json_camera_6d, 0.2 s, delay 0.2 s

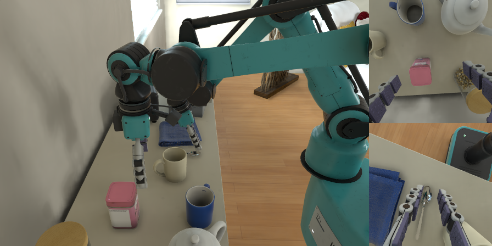R 45 73 1014, 35 76 54, 12 54 -83, 32. L -98 105 640, 1 84 54, 10 54 -84, 116. Camera 677, -1 -84 -54
{"right": {"position": [0.045, 0.073, 1.014], "rotation": [0.930, -0.356, -0.093, 0.122, 0.539, -0.833], "gripper": 0.032}, "left": {"position": [-0.098, 0.105, 0.640], "rotation": [0.995, -0.063, 0.083, 0.104, 0.536, -0.838], "gripper": 0.116}}

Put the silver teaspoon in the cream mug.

{"right": {"position": [-0.027, 0.087, 1.019], "rotation": [0.929, -0.361, -0.086, 0.131, 0.537, -0.833], "gripper": 0.028}, "left": {"position": [-0.099, 0.105, 0.640], "rotation": [0.995, -0.061, 0.084, 0.104, 0.537, -0.837], "gripper": 0.116}}
